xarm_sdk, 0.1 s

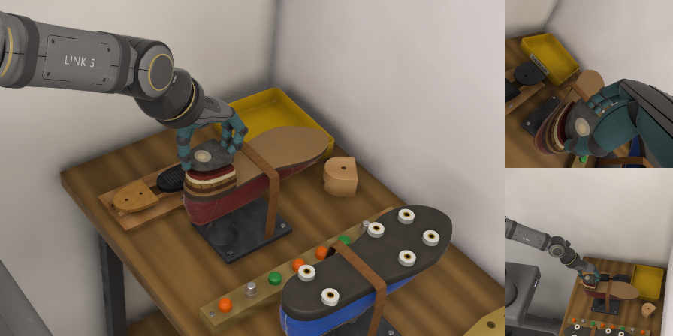R 443 87 181, 0 0 -100, 100 0 0, 48, tips 14 9 105, 17 70 105, 3 70 105. Base. Camera -43 -575 914, 48 56 -68, 80 -60 6
arm.set_servo_cartesian([442.9, 87.2, 181.4, 179.9, 0.1, 89.8])
arm.set_gripper_position(508)
arm.move_thumb(13.6, 9.0, 104.8)
arm.move_index(17.1, 69.7, 105.3)
arm.move_middle(2.9, 69.9, 105.1)
base.move(0.0, 0.0, 0.0)

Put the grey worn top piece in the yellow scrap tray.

arm.set_servo_cartesian([443.4, 87.9, 192.2, 179.9, 0.1, 89.8])
arm.set_gripper_position(356)
arm.move_thumb(15.6, 50.0, 90.8)
arm.move_index(16.8, 41.3, 98.3)
arm.move_middle(3.5, 52.8, 100.9)
base.move(-0.1, -0.1, 0.0)
